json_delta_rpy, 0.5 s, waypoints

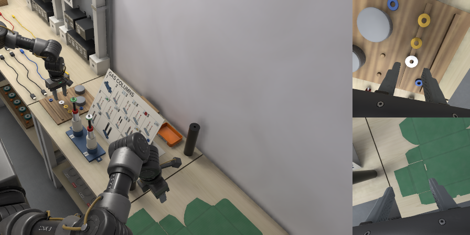R 485 -370 331, 26 0 -97, 0 -100 0, 64. L 472 482 66, 0 0 -100, -98 -17 0, 40. Camera 117 -787 1255, 48 51 -72, 80 -58 13

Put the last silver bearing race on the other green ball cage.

{"right": {"position": {"x": 0.1, "y": -0.4, "z": -0.2}}, "left": {"position": {"x": -0.2, "y": -1.0, "z": -36.5}, "rotation": {"roll": 0.2, "pitch": -0.1, "yaw": 0.1}}}
